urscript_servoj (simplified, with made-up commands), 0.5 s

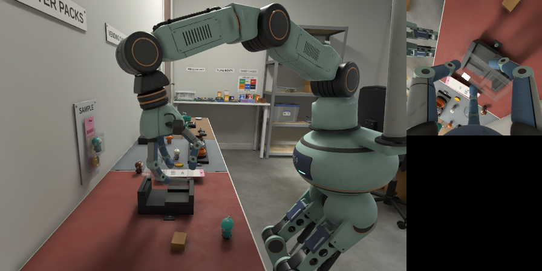R joints -31 58 46 -1 86 33, 498 325 95, -28 -10 -96, 96 -4 -27, 60, tips 0 -36 146, 34 19 146, -34 18 146. Torso joints 259. Base. Camera 460 822 295, -4 -97 -24, -100 4 3
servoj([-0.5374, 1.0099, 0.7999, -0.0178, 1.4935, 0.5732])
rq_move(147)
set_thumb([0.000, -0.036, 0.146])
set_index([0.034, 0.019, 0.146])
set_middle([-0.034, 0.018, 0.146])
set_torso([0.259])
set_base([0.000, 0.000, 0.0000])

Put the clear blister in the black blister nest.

servoj([-0.5355, 1.0290, 0.8191, -0.0165, 1.4483, 0.5707])
rq_move(174)
set_index([0.030, 0.018, 0.145])
set_middle([-0.030, 0.017, 0.145])
